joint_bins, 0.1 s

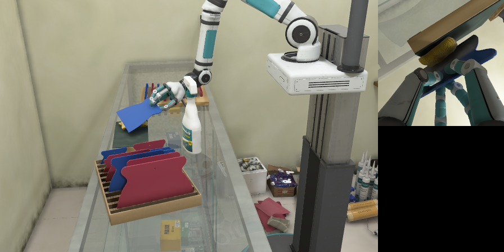R joints 22 51 119 -43 -59 7, 654 -80 113, 87 28 -41, 39 12 91, 1, tips 0 -8 145, 24 -9 146, 6 6 143, -6 6 143, -24 -9 146. Torso joints 966. Base. Camera 591 1493 696, -5 -92 -40, -100 7 -2

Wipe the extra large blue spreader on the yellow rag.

128 135 124 127 126 126 0 128 128 128 128 128 128 128 128 128 128 128 128 128 128 128 128 128 128 128
